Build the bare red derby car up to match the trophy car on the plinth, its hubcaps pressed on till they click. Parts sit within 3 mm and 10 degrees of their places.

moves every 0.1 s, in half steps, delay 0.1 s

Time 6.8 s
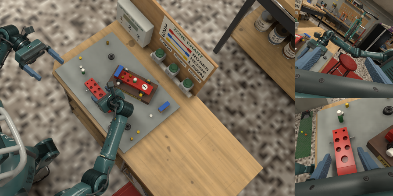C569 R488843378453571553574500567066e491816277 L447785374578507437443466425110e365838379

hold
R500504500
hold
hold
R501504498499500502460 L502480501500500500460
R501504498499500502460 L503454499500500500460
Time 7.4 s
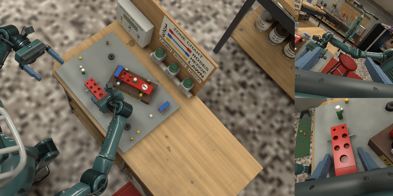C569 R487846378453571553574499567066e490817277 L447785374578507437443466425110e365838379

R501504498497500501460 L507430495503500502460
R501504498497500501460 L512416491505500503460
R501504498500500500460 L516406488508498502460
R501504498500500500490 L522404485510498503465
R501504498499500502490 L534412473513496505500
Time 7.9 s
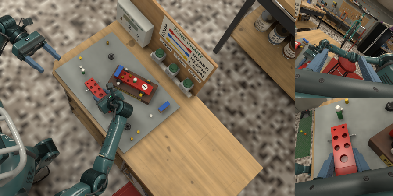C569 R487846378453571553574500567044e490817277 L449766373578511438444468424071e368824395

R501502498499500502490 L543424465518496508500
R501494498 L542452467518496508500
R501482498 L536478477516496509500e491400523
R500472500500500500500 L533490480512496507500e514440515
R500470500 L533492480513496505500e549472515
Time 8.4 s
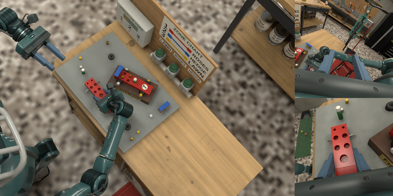C569 R488845378452571552574500567044e490817277 L459751365578526443448475418045e366791409

R509466489506498494500 L541502469518496508500e595492516
R521456473515498486500 L557512457525494512500e629492513
R530456457523496481500 L566532450529494514500
R533468447526494478500 L561556455528494516500
R534476446527494477500 L545580466522494513500
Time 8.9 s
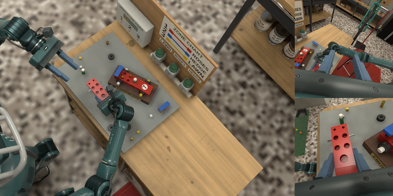C569 R491835372458569559573487567044e495818269 L472753356577544454454488412045e390786412

R537478445528494475500 L530596476515496506500
R536478447528494475500e505530429 L518602485510498503500
R536478447528494475500 L511606493505498503500
R536478447528496475500 L507606495503500502500
R537478445530496476500 L506606497503500502500
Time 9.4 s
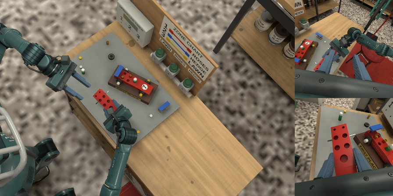C569 R501829358469560574562454563044e498826250 L480777350575555463458496409045e393792411

R535476444530494476500 L505606496505498503500
R535476444528494475500 L506604494505498503500
R534476446528496475500 L508606493
R534476446527496477500 L510604494503500502500
R535476444528494475500 L517604491505500503500
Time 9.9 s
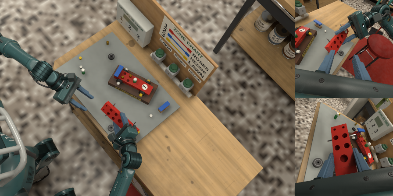C569 R511822343477543587546425549044e496830231 L482806348574557465458498409045e384802409

R535476444528494475500 L530598485
R535474444528496475500 L542588480
R535474444528496475500 L548574477e543548474
R533474443528494475500 L544554480502498501500
R533476443530494476500 L535538483
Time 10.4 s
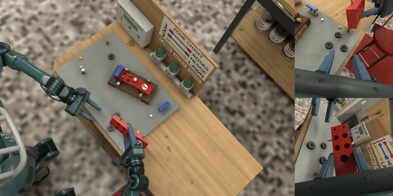C569 R520816328481523595525407528044e491833218 L490830344574558466458500409045e388815403

R532474445528496475500 L521520491
R529476450527496477500 L508508498
R524480459523496481500
R516488468515496486500
R508494482508498491500
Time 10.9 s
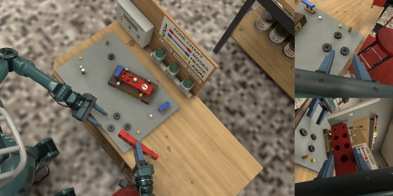C569 R528809314479503598504400504044e487836214 L496835342574559467459500409045e393820400

R504496493
hold
hold
L501502498
L512508491
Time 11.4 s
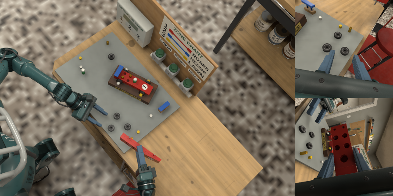C569 R530809311478500598500400500044e486837214 L496835342574559467459500409045e393820400

L525514485
L536520477
L540526475
L533532480
L522534485
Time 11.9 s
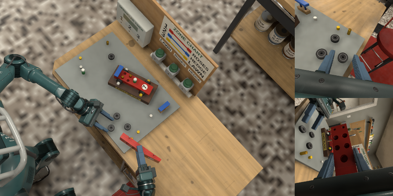C569 R530809311478500598500400500044e486837214 L504840337574559467459500409045e400824396

L511534493
L504526498
L500514500
hold
hold
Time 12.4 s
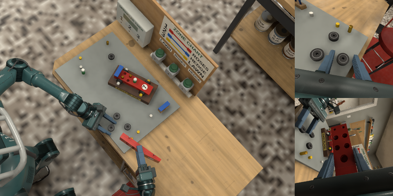C569 R530808311478500598500400500044e486837214 L506846335574558467459500409045e402828393

hold
L498500503499500502460
L500498504499500502460
L501496503500500500460
hold
hold
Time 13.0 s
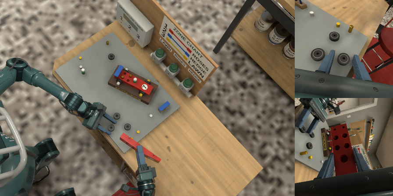C569 R530809311478500598500400500044e486837214 L506846336574559466459499409045e402827393

L500496500
L500480500
L501460498500500500465
L502436492
L504418486500502500500
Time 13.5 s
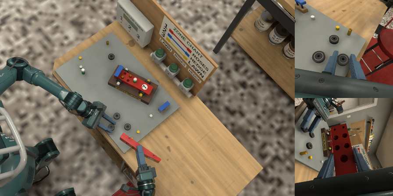C569 R530809311478500598500400500044e486837214 L506841335574558466459500409029e403826393

L505408480e546464508
L506406478500502500500
L507402476500502500500
L507402476
L507400476500502500500
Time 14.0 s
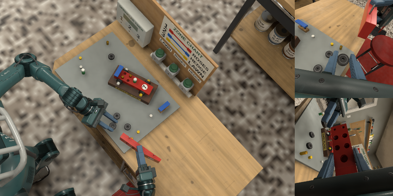C569 R530809311478500598500400500044e486836214 L507818331573559466457500410029e415817395

L510402476
L518406473498502499500
R500500500 L528420468
L546454464
L560488465
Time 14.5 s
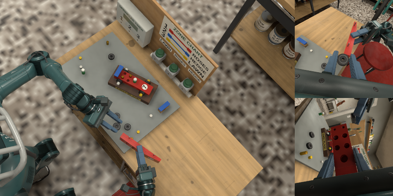C569 R530809311478500598500400500044e486836214 L511793323573558464456500410029e432805391

L553506473
L536508482
L517506491
hold
hold
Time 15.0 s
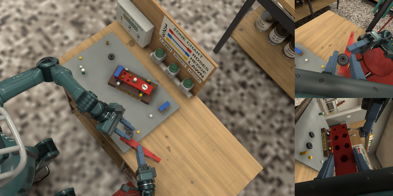C569 R530809311478500598500400500044e486836214 L522792317573558464456500410029e440802384

hold
L501502498
L502506497
L501508494
L502508492
L501508491
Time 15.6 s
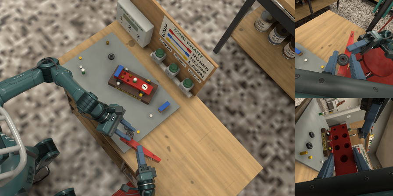C569 R530809311478500598500400500044e486836214 L522793316573558464456500410029e441803384

L501510494
L501510498
L500512500
L499512502
L500512500
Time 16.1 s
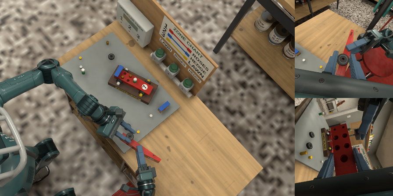C569 R530809311478500598500400500044e486836214 L523796315573558464456500410029e440804383

L500512500
L500512500
L500512500
L500510500
L500506500
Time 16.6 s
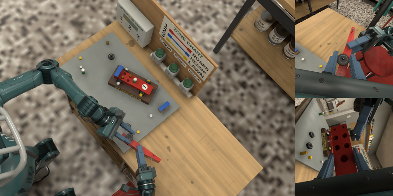C569 R530809311478500598500400500044e486836214 L523799315573558464456500410029e439806383

hold
hold
L500500500500500500516
hold
hold
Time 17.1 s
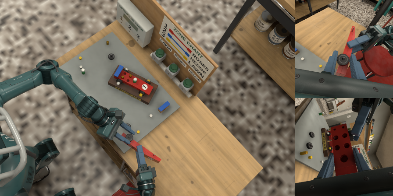C569 R530809311478500598500400500044e486836214 L523800315573558464456500410035e439807383

hold
L496496502
L486486508
L472476521
L461482542500496500500
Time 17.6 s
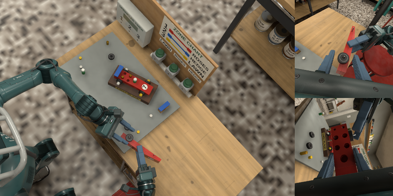C569 R530809311478500598500400500044e486836214 L521798316573558464456500410045e439806384

L460500565500490500500
L478528577500486500500
L499550578500482500500
L523566571501482498500
L540574558501484498500
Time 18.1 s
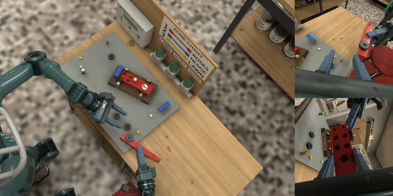C569 R530809311478500598500400500044e486836214 L515803334577558473467500406045e426809393

L550580550500484500500
L554580543500484500500
L557580540501484498500
L557576538499484497500
L553572533499486497500
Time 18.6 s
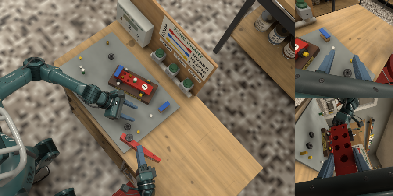C569 R530809311478500598500400500044e486836214 L530824347581557484481500402045e423818390

L547562527501488498500
L536546521501492498500
L524530514500494500500
L512516507
hold
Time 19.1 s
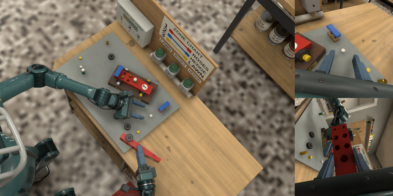C569 R530809311478500598500400500044e486836214 L540837353582556491489500401045e425822385

hold
L503500499500500500483
L520506498
L538512494
L548524493
L545532494
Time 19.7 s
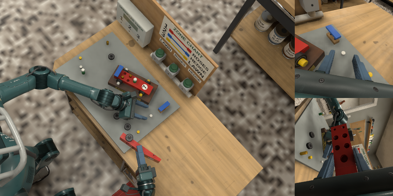C569 R530809311478500598500400500044e486836214 L544839352582556491489500401045e429822382

L528534496
L511530497499500497500
L500518500
hold
hold
